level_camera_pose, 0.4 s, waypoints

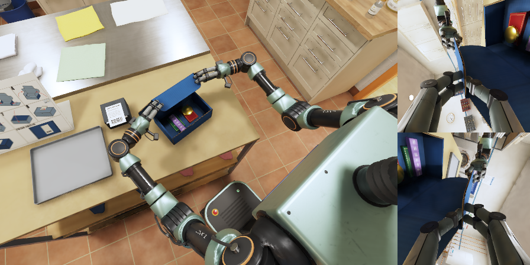R 6 674 555, -94 10 -33, 3 -94 -35, 0, tips 0 -8 146, 12 8 147, -12 5 145. L -153 674 421, 48 10 87, -34 94 8, 0, tips 0 8 145, 12 -8 146, -12 -5 146. Base. Camera 1780, 2 91 41, 100 -2 0
R501669389406510467503406465000t500500500i500500500m500500500 L462669355548510587466594508000t500500500i500500500m500500500 B500500500

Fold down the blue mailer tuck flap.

R501673389404502471521436426000t500526484i500477489m500487493 L461673356544502590431564533000t500476485i500520491m500518491
